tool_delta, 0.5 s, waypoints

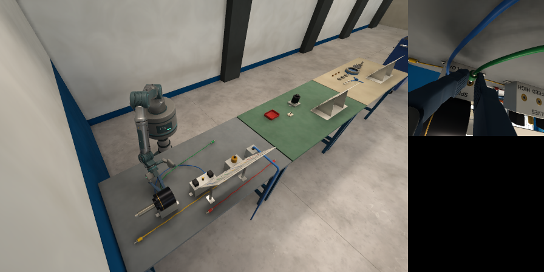R -255 1139 597, 48 62 -63, 79 0 61, 15. Base. Camera 1196, 1 72 70, 100 -2 0

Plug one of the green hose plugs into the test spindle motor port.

R477505525500500500485 B500500500
